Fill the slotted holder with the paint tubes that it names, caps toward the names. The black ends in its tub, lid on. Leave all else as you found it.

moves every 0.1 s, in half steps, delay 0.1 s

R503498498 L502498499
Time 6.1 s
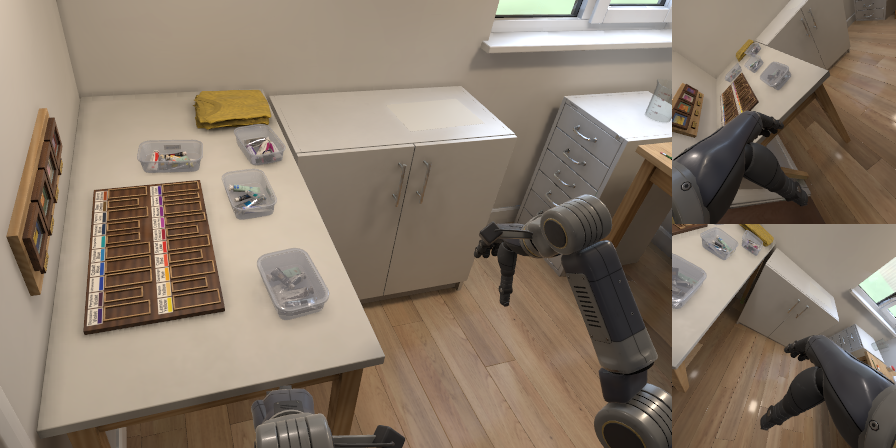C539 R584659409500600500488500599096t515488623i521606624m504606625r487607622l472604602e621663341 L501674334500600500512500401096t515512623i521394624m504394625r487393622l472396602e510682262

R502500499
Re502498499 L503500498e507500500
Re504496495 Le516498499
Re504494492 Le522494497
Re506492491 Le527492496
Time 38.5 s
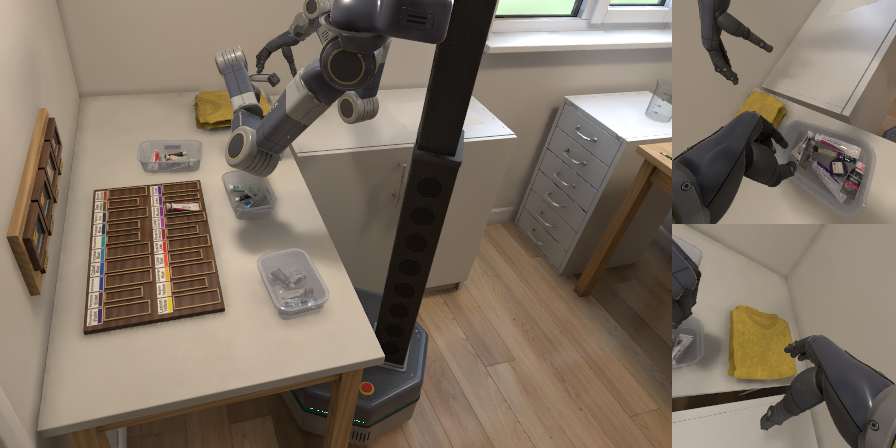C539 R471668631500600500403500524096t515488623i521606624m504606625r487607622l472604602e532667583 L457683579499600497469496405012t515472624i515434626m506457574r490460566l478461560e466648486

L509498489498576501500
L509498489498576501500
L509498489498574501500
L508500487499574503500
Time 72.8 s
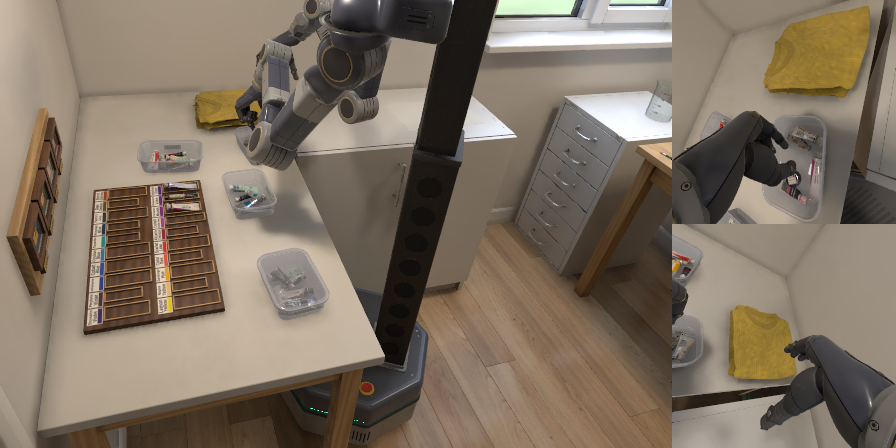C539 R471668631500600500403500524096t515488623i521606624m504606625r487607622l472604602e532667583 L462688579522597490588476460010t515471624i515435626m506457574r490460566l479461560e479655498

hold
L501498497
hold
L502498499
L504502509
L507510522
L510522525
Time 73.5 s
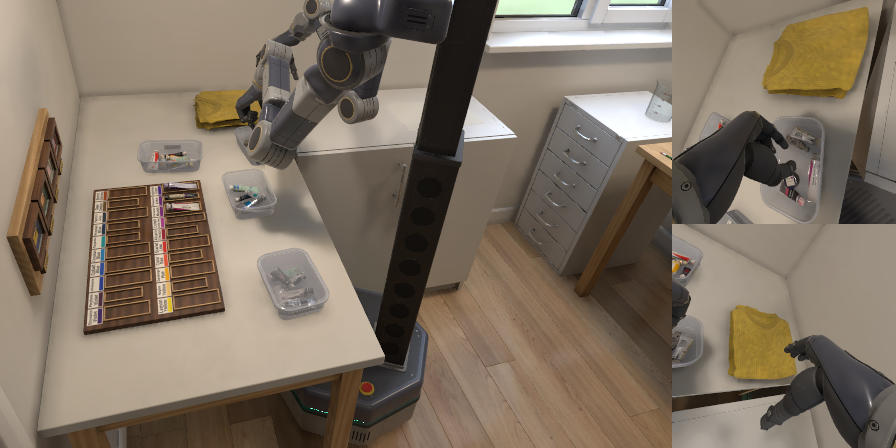C539 R471668631500600500403500524096t515488623i521606624m504606625r487607622l472604602e532667583 L462688580522597490588476460010t515471624i515435626m506457574r490460566l479461560e479655498

L506534520
L504540509
L504538502
L503526498
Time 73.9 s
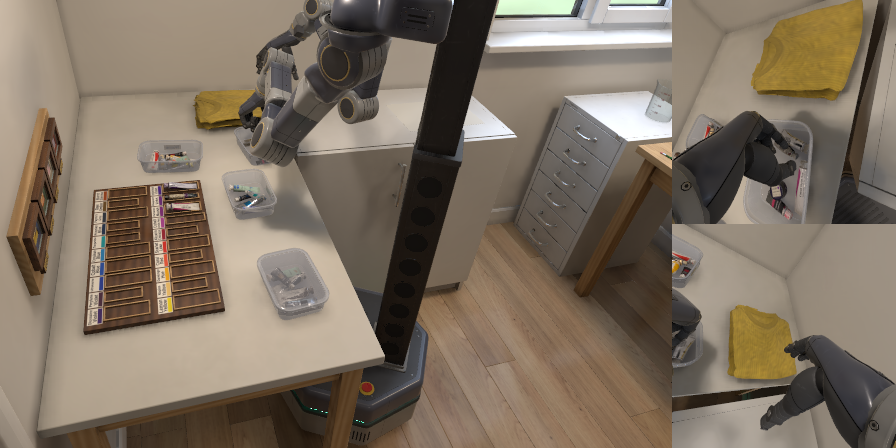C539 R471668631500600500403500524096t515488623i521606624m504606625r487607622l472604602e532667583 L463697584522597490588476460010t515471624i515435626m506457574r490460566l479461560e480655501

L502514496
L503506486
L503500476
L503498469
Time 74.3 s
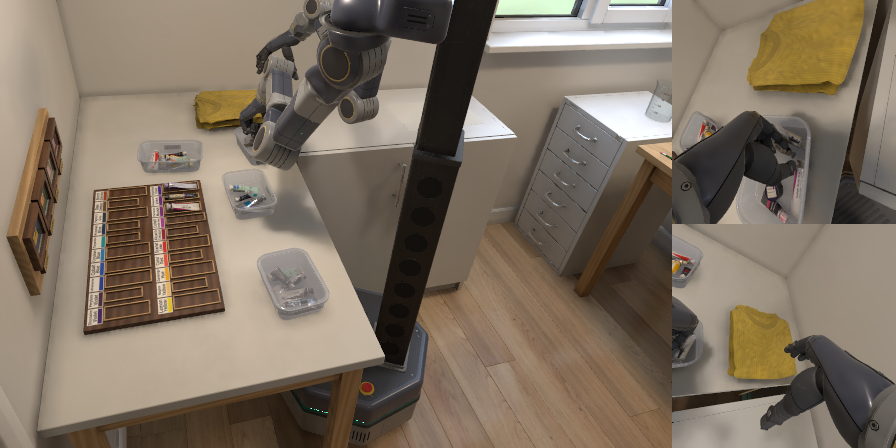C539 R471668631500600500403500524096t515488623i521606624m504606625r487607622l472604602e532667583 L464699583522597490588476460010t515471624i515435626m506457574r490460566l479461560e481656499

L504498471
L505500482
L503500493
hold
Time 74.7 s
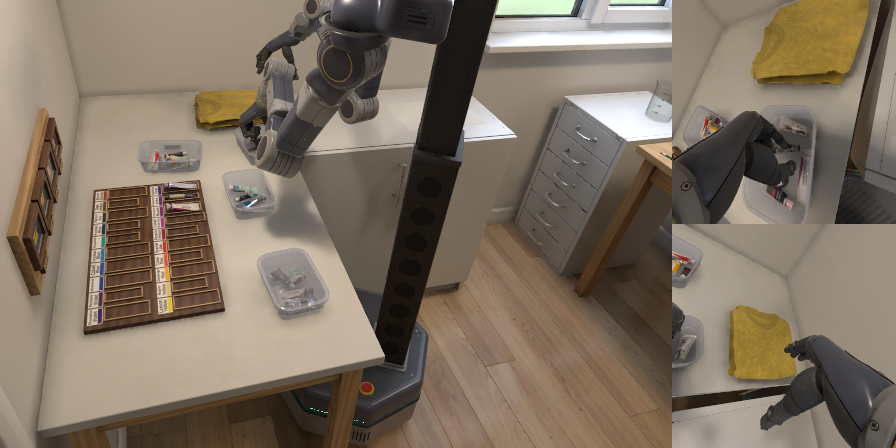C539 R471668631500600500403500524096t515488623i521606624m504606625r487607622l472604602e532667583 L464699578522597490588476459010t515471624i515435626m506457574r490460566l479461560e483658495

hold
hold
hold
R510498500 L501488497
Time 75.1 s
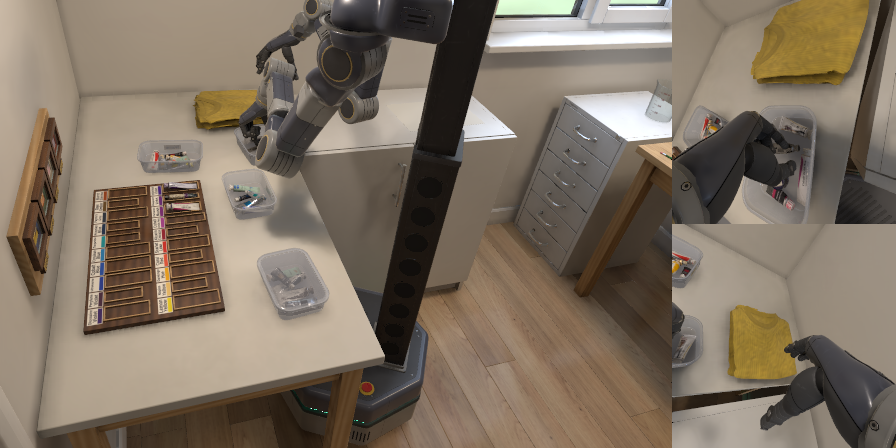C539 R471668631500600500403500524096t515488623i521606624m504606625r487607622l472604602e532667583 L464699578522597490588476460010t515471624i515435626m506457574r490460566l479461560e483658495

R521498505 L501476497t500503500i500497500
R546498517 L502450499500498500500
R571498529 L502432499503494501500e478484515
R590498540 L498438501507480503500
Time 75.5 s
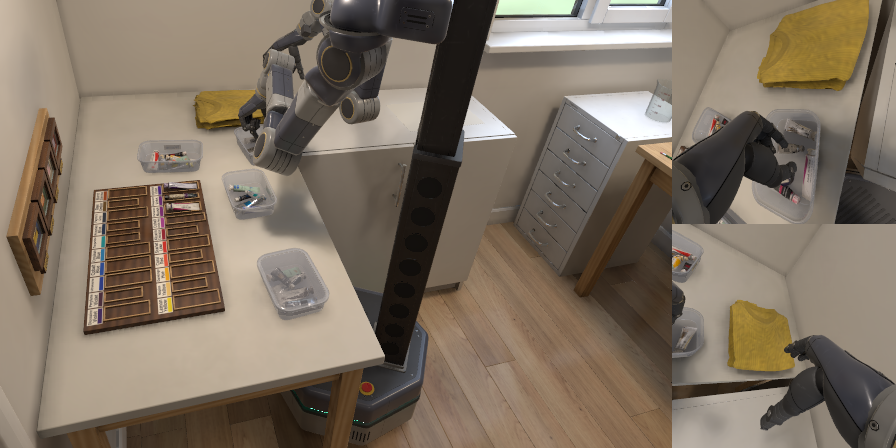C539 R480668635500600500403500524096t515488623i521606624m504606625r487607622l472604602e534667582 L464689578522597491589476461014t515474624i515433626m506457574r490460566l479461560e481656497

R601498545 L496456501511464505500
R605500548 L495478503514450507500
R600500544 L493492504516442509500
R576498533 L495498503514448510500
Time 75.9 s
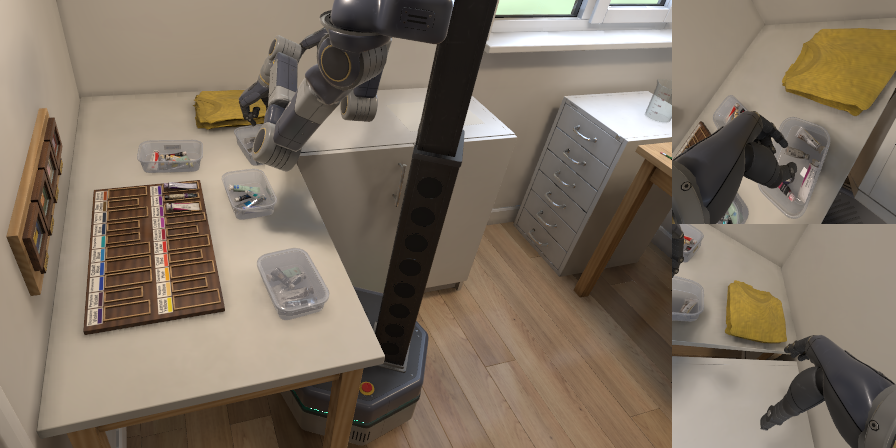C539 R502668646499600500403499524096t515488623i521606624m504606625r487607622l472604602e532667586 L462683580517598508598483492014t515474624i515433626m506457574r490460566l479461560e482656500

R551498521e496498527 L497500502511460509500
R540498516e520500523 L497502502510466508500
R537498516e536502521 L498500501508464509500
R529498511e534500515 L498498504508454512500
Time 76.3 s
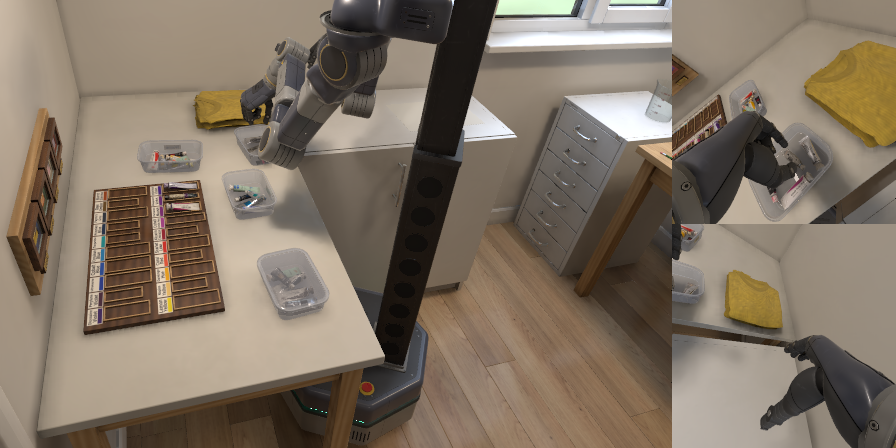C539 R511668650500600500403500523096t515488623i521606624m504606625r487607622l472604602e533666590 L461684581508598518598489517014t515474624i515433626m506457574r490460566l479461560e484656502

R522500507e523500509 L497500507511442517500
R512500504e512500504 L496508508511440519500
L496518508507444517500
L496518505505462511500
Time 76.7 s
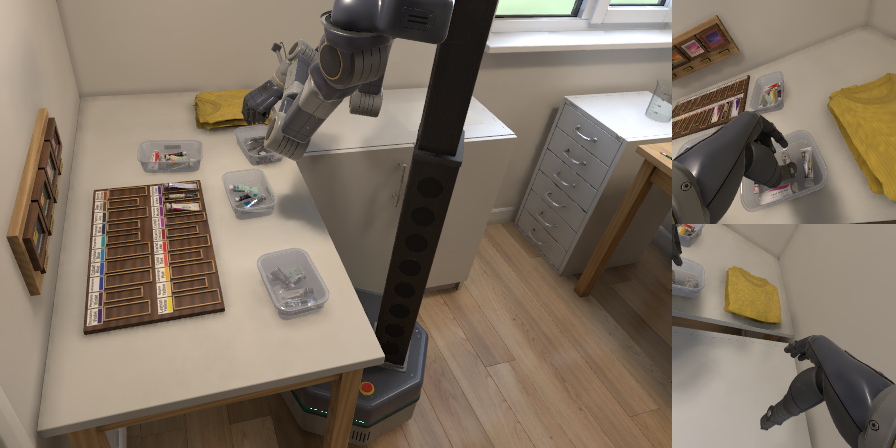C539 R515668652500600500403500524096t515488623i521606624m504606625r487607622l472604602e538667593 L459685583487596524584498555014t515474624i515433626m506457574r490460566l479461560e487654509

L501514502502480506500
hold
L501500497501498502500
hold
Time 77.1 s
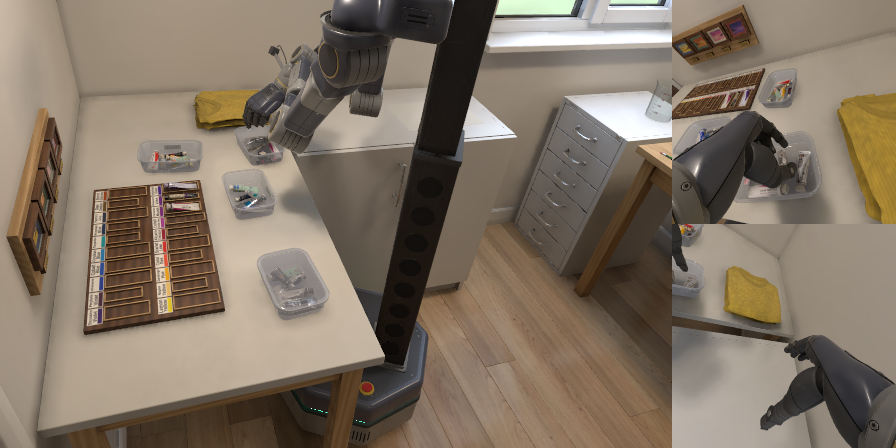C539 R515668652500600500403500524096t515488623i521606624m504606625r487607622l472604602e538667592 L459687584479595523575500566014t515474624i515433626m506457574r490460566l479461560e489653514

L501500497500500500500
hold
L503498498
L503498498
hold
